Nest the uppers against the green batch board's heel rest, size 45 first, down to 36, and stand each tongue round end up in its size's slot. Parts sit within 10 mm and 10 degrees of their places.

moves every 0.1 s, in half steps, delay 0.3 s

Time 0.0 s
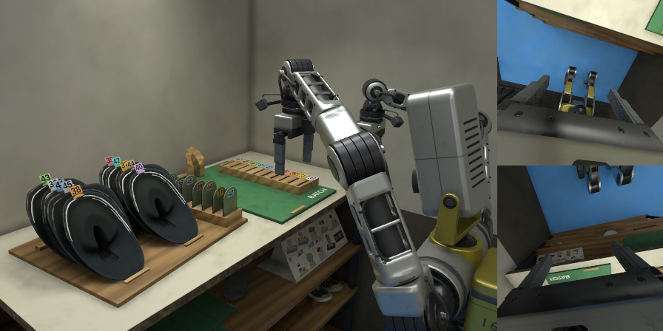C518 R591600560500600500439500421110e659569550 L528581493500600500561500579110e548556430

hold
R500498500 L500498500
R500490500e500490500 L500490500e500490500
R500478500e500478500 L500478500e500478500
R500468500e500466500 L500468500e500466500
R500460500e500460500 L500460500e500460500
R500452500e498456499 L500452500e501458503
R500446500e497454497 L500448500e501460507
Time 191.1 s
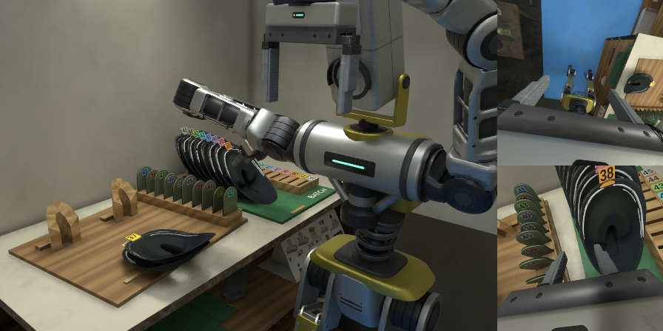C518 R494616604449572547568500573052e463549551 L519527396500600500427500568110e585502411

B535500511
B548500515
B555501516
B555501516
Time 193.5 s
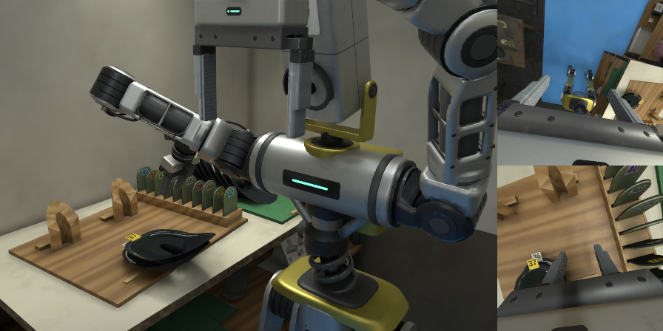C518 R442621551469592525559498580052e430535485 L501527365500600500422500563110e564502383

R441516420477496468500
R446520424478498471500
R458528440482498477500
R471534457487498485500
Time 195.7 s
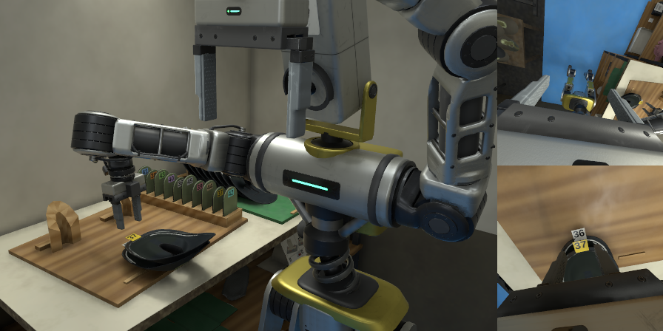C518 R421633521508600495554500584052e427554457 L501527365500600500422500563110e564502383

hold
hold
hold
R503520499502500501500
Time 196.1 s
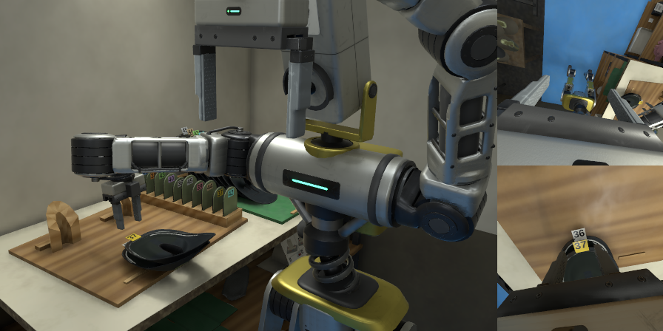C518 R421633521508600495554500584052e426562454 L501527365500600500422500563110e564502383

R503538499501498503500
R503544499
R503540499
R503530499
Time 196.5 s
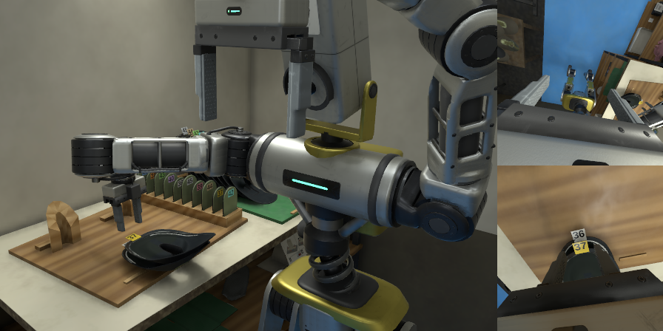C518 R421635521507600496554500584052e426563454 L501527365500600500422500563110e564502383

R502518501
R500508500
hold
hold
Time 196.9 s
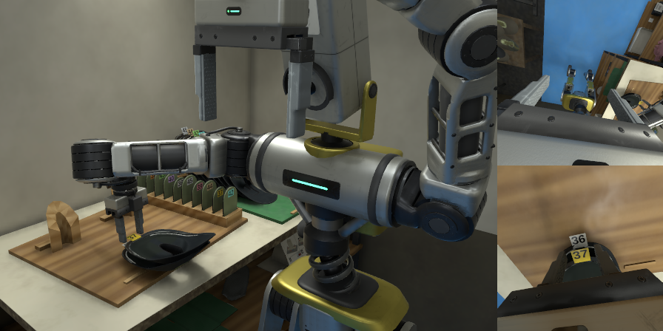C518 R422643521506600495553500585052e426566455 L501527365500600500422500563110e564502383

R500500500500500500460
R500500500500500500460
R500500500500500500460
R500500500500500500490
R503498499500500500490
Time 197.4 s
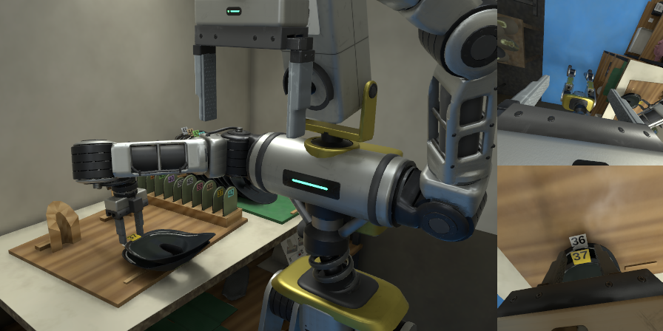C518 R421644521506600495553500585044e426566455 L501527365500600500422500563110e564502383

R509478493500500500490
R517456490
R528434495502500501500
R535420509503502503500
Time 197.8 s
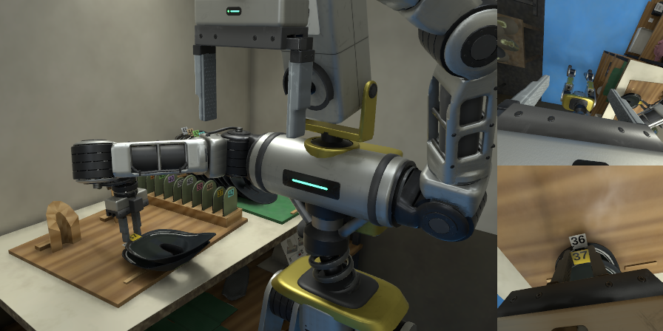C518 R422643521506600495553500585031e426566455 L501527365500600500422500563110e564502383

R542426538505502509500
R547440568508502512500
R548452584511502514500e481488564
R549456587513502515500e483492575
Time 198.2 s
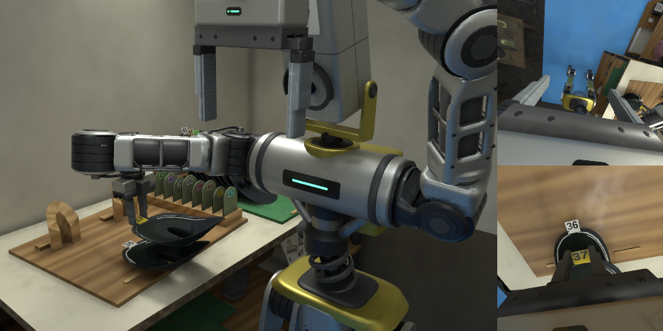C518 R428628522503600498554500584031e428560452 L501527365500600500422500563110e564502383

R549456587513502516500e485490585
R549456589511502516500
R550458590511504514500
R549458589513504516500
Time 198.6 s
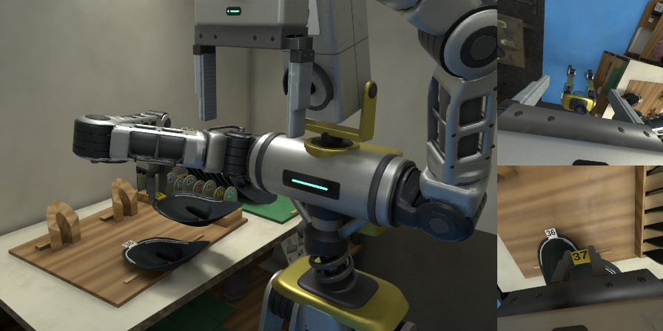C518 R439618539492600506555499584031e424556465 L501527365500600500422500563110e564502383

R549458589513502516500
R550460590513502516500
R551462592513502516500
R551462592513504516500
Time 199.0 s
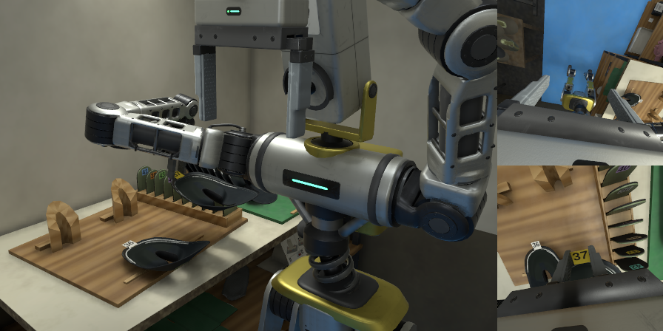C518 R448609556482597513557499582031e423554486 L501527365500600500422500563110e564502383

R550464590513504516500
R550464590513502516500
R551462592513502516500
R551462592514504517500
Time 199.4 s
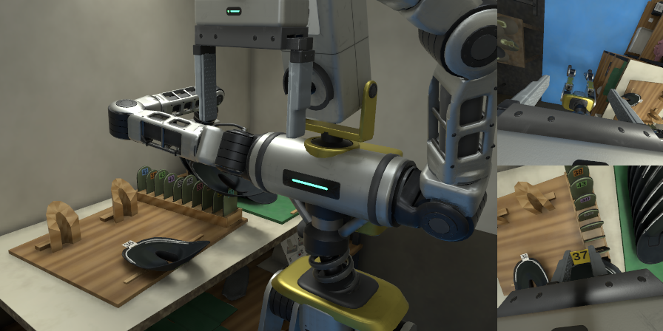C518 R459601576471593522558499581031e428556509 L501527365500600500422500563110e564502383

R549468587513504516500e579550584
R548468584513502516500e581524570 Le503496499
R549474587514502517500e582508562
R551482592514504517500e583500554
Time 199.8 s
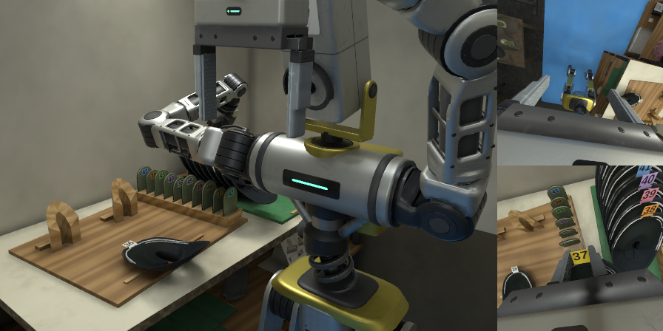C518 R471592598459586532560499580031e441568532 L501527365500600500422500563110e564502383

R551508592512504518500e579494543 Le497504501
R549530589514504517500e572492536
R542546584515504515500e567500527
R534556578511504514500e567502522
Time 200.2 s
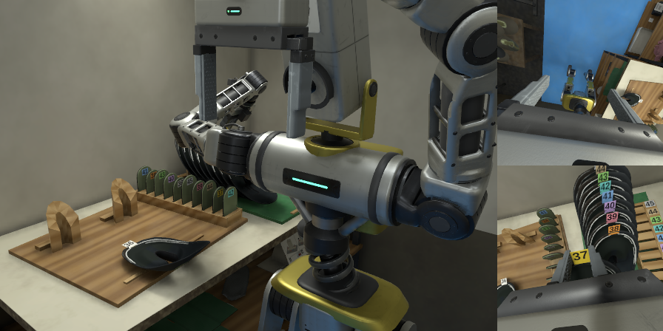C518 R482588617450577539561500579031e460571546 L501527365500600500422500563110e565501383

R519558561507504509500
R504552541505504504500
R494540524504502502500
R492526514
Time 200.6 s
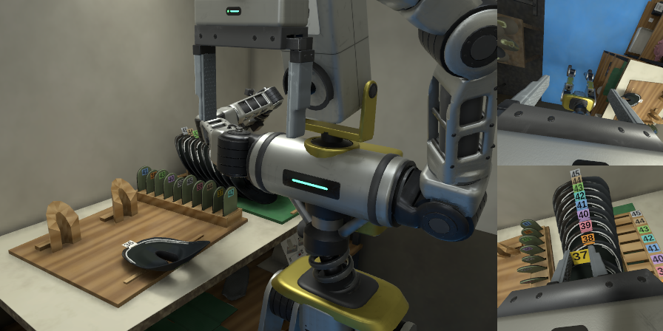C518 R490599634442568545562501578031e476571552 L501527365500600500422500563110e564502383

R497512507
hold
hold
hold
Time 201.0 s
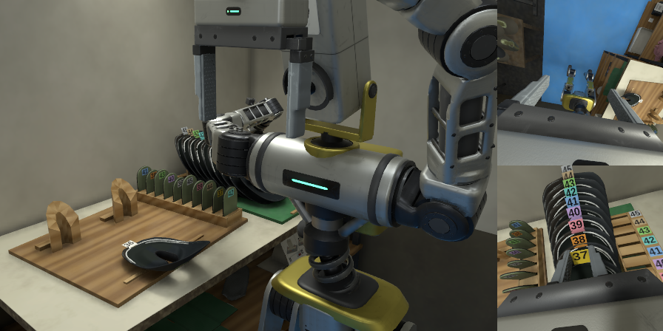C518 R490606638442566547563500578031e480573553 L501527365500600500422500563110e564502383

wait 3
R497514503
R494526504499500497500
R494526504
R495518502499500497500
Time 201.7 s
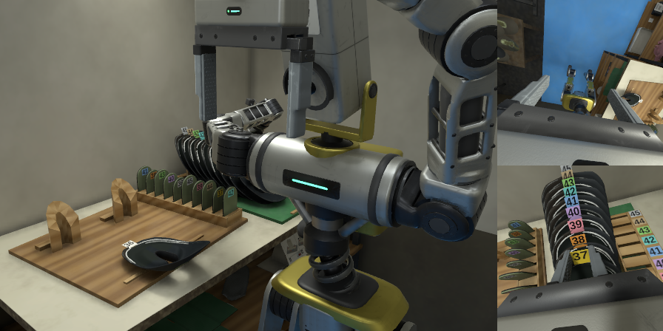C518 R490606639442566547563500578031e481573553 L501527365500600500422500563110e564502383

R497514501499500497500
R497510501
hold
R499502502500500500521
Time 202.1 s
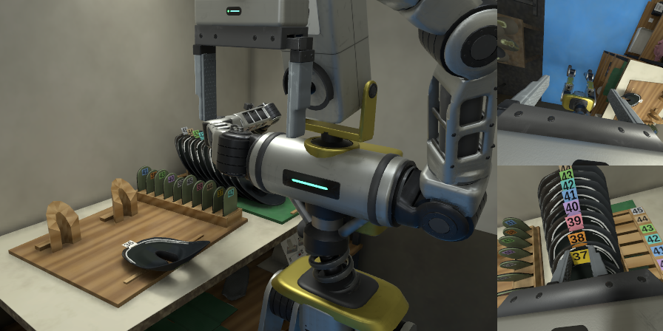C518 R489611639443567547563499578031e480575553 L501527365500600500422500563110e564502383

hold
hold
hold
R503496497
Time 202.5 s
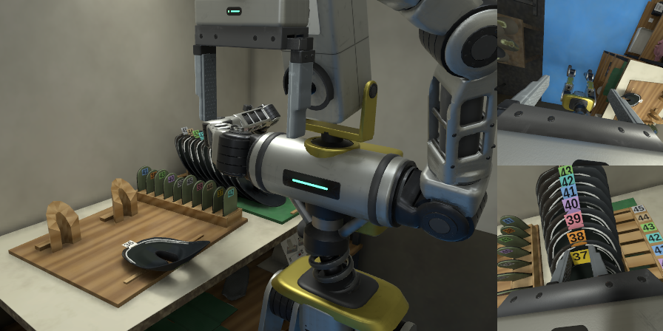C518 R488612639443568546563499578045e480575553 L501527365500600500422500563110e564502383

R513482490
R521466481
R525456478
R521454483
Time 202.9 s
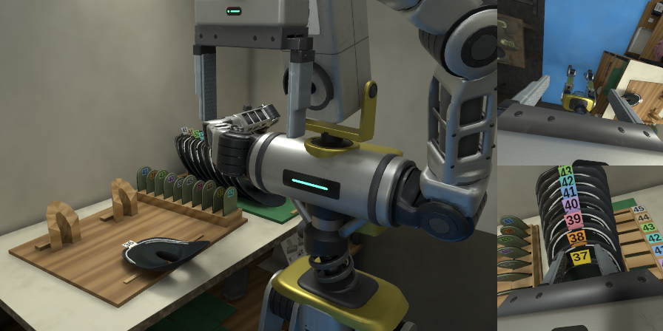C518 R489612639443568547563499578052e480575553 L501527365500600500422500563110e564502383

R514464489
R509478493
hold
hold
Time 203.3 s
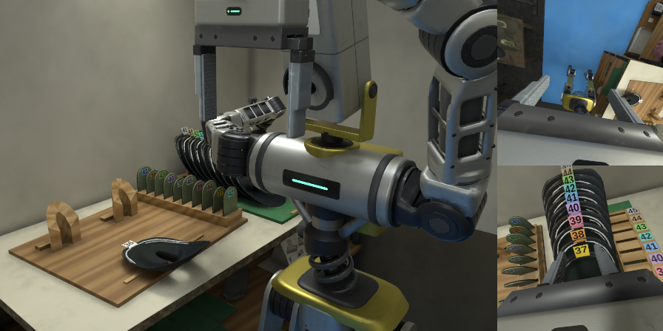C518 R493603636443568547563499578052e480572553 L501527365500600500422500563110e564502383

R500500500
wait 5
R510516491500500500488
R521534483
R531552474498500499500
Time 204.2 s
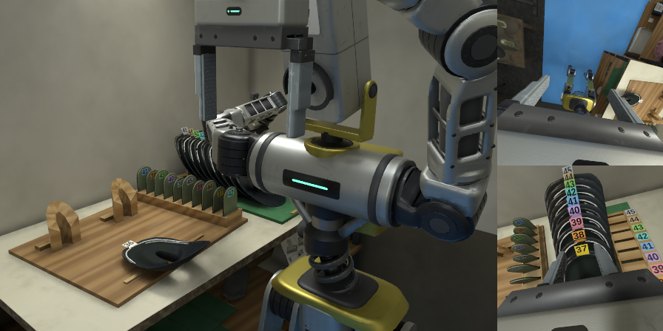C518 R494601635443568547563499578052e480571553 L501527365500600500422500563110e564502383

R538562468
R544572465496500498500
R545578463
R545580463497500497500
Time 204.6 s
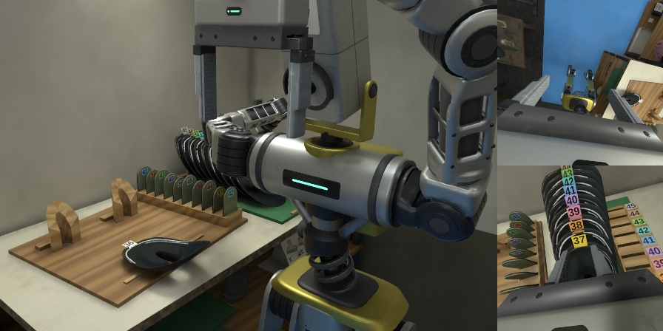C518 R498607631443568546563499578040e480574553 L501527365500600500422500563110e564502383

R541578466
R524572480
R509564493498500499500
R497546503
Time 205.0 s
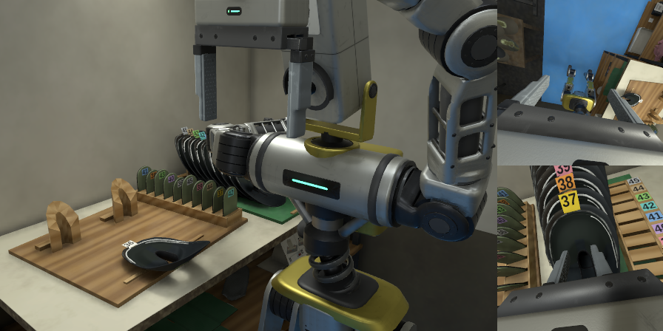C518 R508623624444570545563500578040e483580553 L501527365500600500422500563110e564502383

R491530507
R490514509
R490504509
R490496509
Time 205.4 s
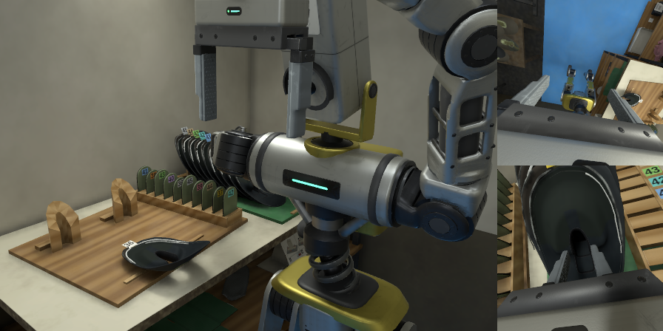C518 R511637621445571544563500578040e485585553 L501527365500600500422500563110e564502383

R487494510
R490494509
R488496508
R487494510
